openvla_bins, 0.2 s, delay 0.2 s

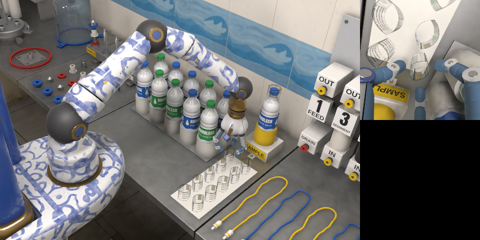R 178 97 1438, -5 78 62, -60 -52 61, 52, tips 0 -33 146, 29 17 146, -30 17 147. Base. Camera 1027, 4 -78 -62

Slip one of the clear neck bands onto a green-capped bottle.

128 129 128 128 128 128 86 128 129 128 126 127 128 130 126 127 128 128 128
